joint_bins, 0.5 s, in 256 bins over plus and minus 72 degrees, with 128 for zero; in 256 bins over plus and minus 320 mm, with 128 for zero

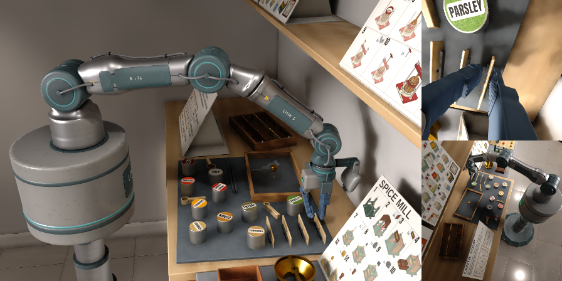R joints 13 78 50 0 52 80, 739 -165 55, -1 0 -100, 100 -5 -1, 17. Torso joints 410. Base. Camera 330 -1238 847, 7 90 -43, 99 -10 -4

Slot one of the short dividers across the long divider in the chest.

128 132 126 128 126 128 48 128 128 128 128
